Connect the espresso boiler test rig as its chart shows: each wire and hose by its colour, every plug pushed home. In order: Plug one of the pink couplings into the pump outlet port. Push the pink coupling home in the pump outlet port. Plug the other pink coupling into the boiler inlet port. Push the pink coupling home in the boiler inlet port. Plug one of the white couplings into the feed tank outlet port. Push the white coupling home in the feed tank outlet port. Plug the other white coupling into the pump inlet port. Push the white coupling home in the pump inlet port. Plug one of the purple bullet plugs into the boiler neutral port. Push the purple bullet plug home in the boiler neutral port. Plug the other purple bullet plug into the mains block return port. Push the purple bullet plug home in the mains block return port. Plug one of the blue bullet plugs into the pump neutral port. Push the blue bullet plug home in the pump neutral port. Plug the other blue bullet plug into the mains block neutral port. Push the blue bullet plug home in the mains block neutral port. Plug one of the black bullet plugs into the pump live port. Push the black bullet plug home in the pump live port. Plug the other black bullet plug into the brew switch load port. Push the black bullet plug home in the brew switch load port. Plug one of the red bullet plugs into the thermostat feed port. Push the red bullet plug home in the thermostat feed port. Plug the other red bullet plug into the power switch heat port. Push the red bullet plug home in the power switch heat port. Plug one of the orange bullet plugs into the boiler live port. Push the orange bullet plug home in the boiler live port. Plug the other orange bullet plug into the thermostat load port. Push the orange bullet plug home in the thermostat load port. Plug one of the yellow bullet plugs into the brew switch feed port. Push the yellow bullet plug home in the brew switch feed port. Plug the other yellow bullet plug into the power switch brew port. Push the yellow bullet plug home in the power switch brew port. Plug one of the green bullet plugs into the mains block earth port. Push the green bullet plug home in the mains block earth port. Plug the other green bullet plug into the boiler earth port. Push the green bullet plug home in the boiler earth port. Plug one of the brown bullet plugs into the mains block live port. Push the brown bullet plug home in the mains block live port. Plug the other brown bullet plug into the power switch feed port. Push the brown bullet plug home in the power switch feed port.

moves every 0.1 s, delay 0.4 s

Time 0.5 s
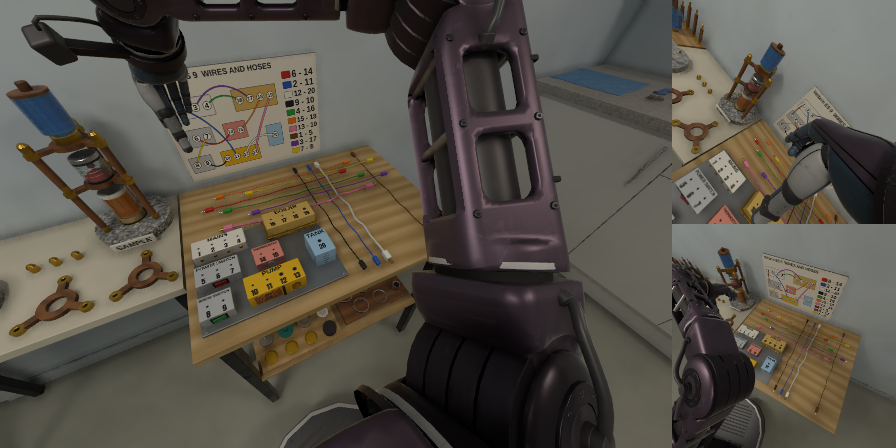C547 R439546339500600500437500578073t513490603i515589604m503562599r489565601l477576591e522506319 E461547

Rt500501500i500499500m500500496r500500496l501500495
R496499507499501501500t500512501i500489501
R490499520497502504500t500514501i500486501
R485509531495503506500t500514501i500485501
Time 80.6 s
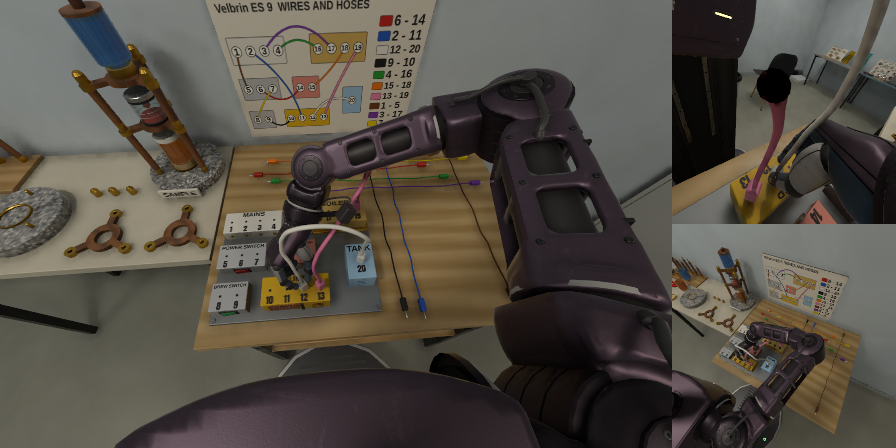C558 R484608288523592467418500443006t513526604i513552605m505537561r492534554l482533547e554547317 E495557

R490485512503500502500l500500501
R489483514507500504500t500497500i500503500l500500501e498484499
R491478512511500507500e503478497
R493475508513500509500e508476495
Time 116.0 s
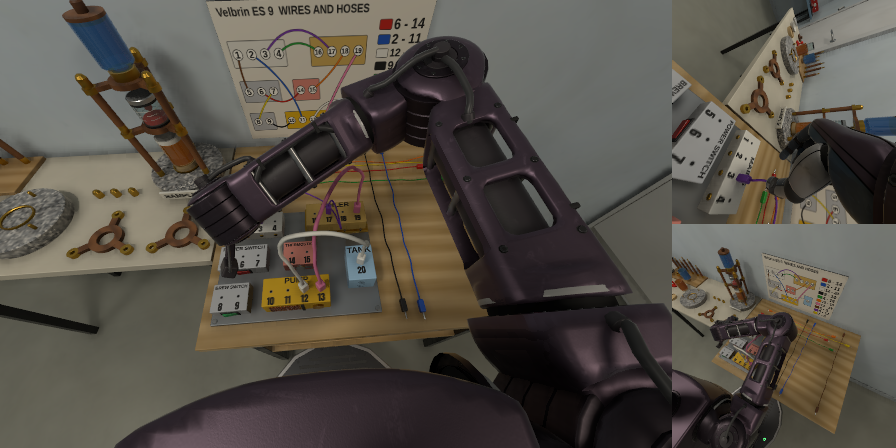C558 R452596317516586548405501530015t513520604i513559605m506537562r492534555l482533550e527539316 E495557

R520463519508499497500
R530468527510499497500
R537477534510499497500
R541486540509499497500
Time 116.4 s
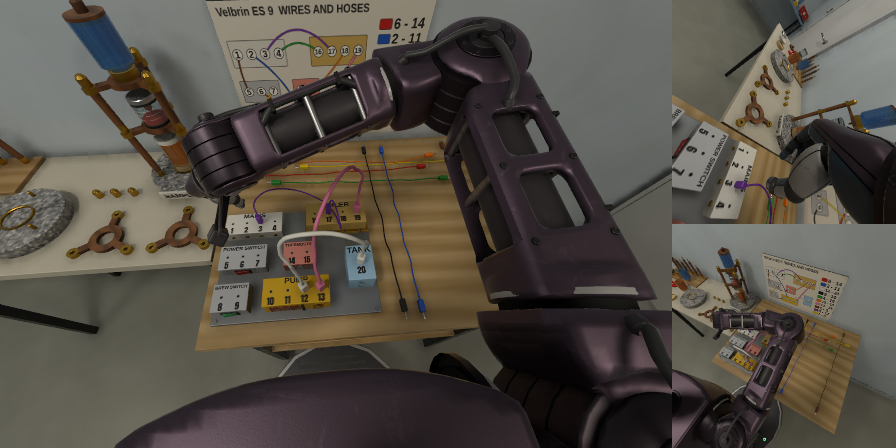C558 R453586317511594533405500530015t513520604i513559605m506537562r492534555l482533550e534535316 E495557

R542492542508499497500e544500493
R543495542508499497500e543502491
R543496541509498497500e542505490
R544497542508498498500e540508489
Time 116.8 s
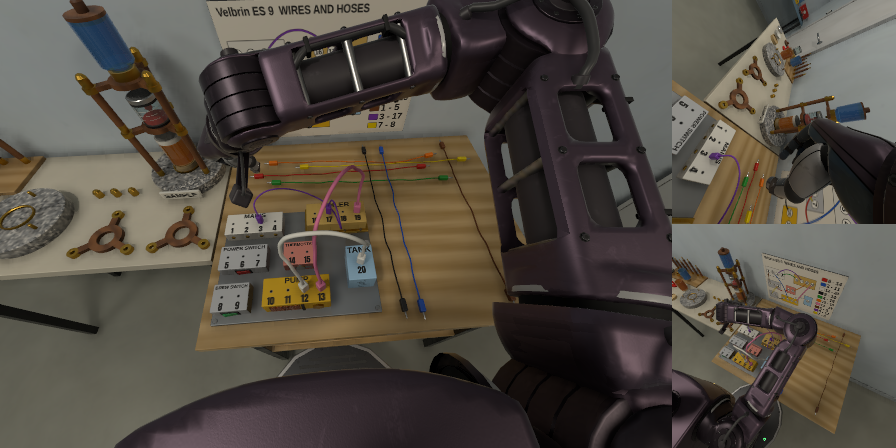C558 R463573327513589544404500529015t513520604i513559605m506537562r492534555l482533550e546528314 E495557

R544499542508497498500
R544500542507497498500
R542502541507497498500
R542502542506497498500
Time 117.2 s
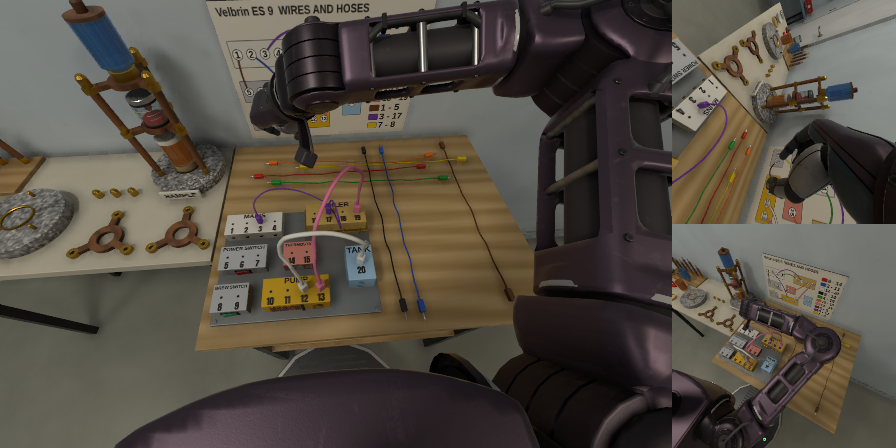C558 R480571344515583554404500527015t513520604i513559605m506537562r492534555l482533550e562529311 E495557

R543505542506497498500
R543508542506497499500
R543512541506496499500e514511493
R541516540505496499500
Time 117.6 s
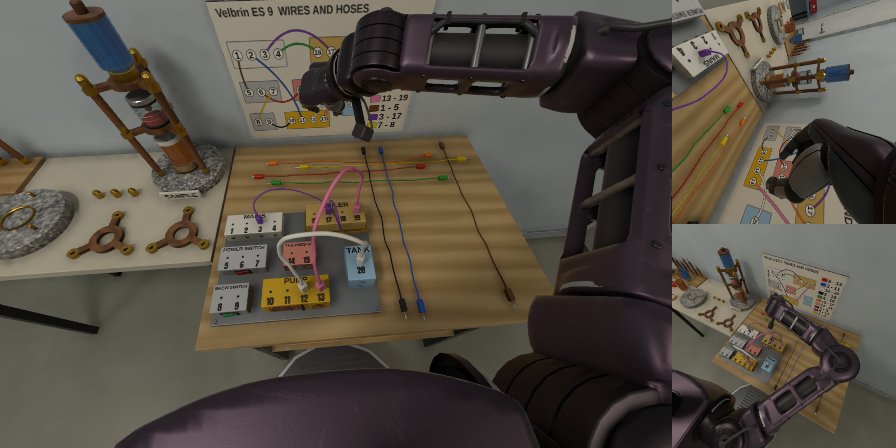C558 R495571358515578561403500523015t513520604i513559605m506537562r492534555l482533550e575533307 E495557

R540522538505495499500
R536531535504495499500
R532540530504495499500
R523548522504495499500
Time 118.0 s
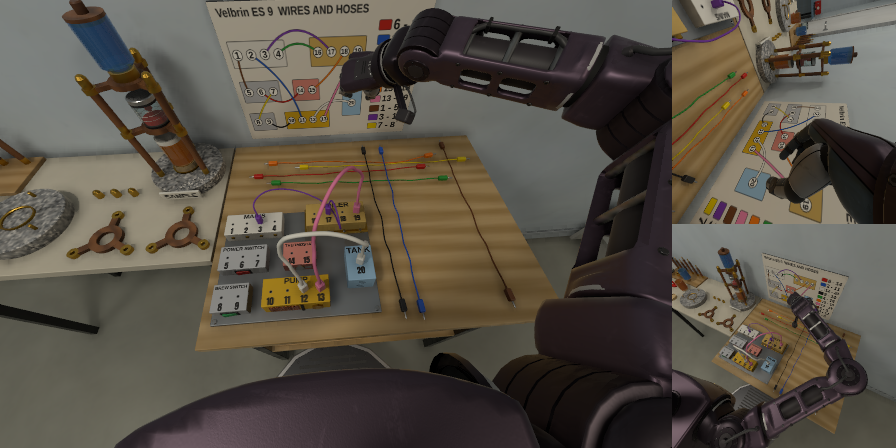C558 R513574377513572568402500518015t513520604i513559605m506537562r492534555l482533550e582538304 E495557

R515555514503495499500
R508556508503495500500
R505551504502495500500
R505545503502495500500
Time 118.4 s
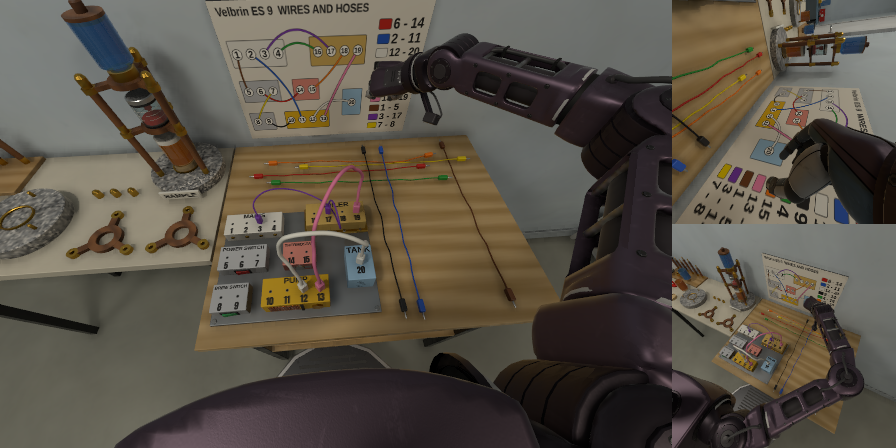C558 R527584391509569572401500512015t513520604i513559605m506537562r492534555l482533550e583546304 E495557

R503539502502495499500e488531501
R502533502e489523500
R500525501
R500517500500499500500
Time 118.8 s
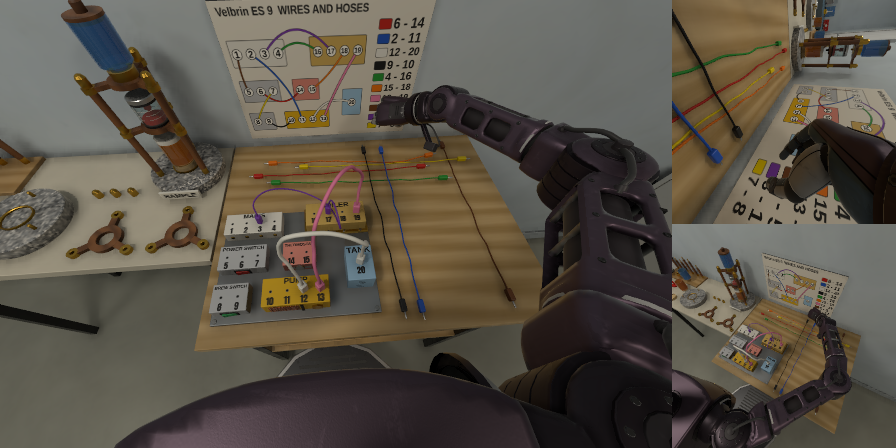C558 R532605396504567574400500506015t513520604i513559605m506537562r492534555l482533550e581563305 E495557

R500508499
hold
hold
hold
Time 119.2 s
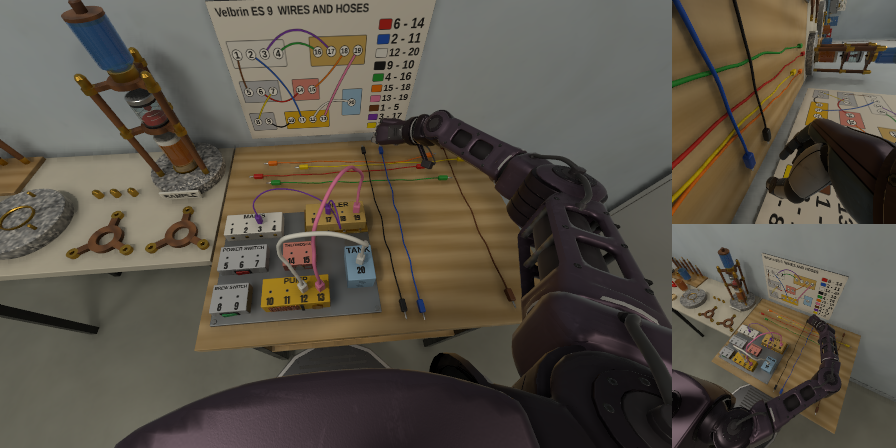C558 R533619397501566575400500501015t513520604i513559605m506537562r492534555l482533550e577573305 E495557

hold
hold
R499498499
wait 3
R499504499501499500500
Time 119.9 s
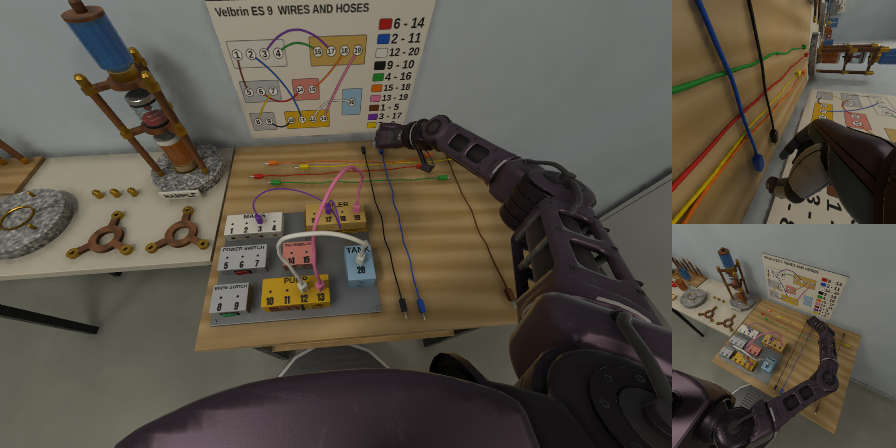C558 R533621397500566575400500500015t513520604i513559605m506537562r492534555l482533550e576575305 E495557

R499509498501497500500t500505499i500495499
R499512498500496500500t500500501i500501500
R499512498500496499500t500507499i501494499r500500499
R499511499t500498501i500502501r500500501
R499509499500499500500
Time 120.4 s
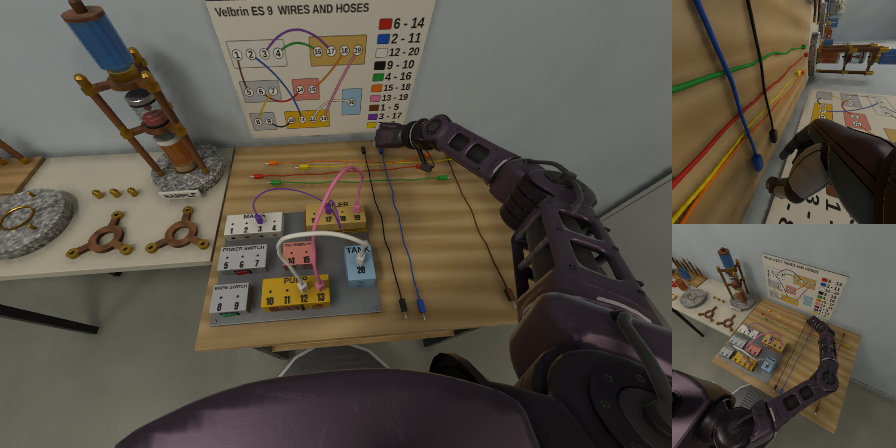C558 R533621397500566575400500500015t513520604i513559605m506537562r492534555l482533550e576575305 E495557

R499504499r500500501
hold
hold
hold
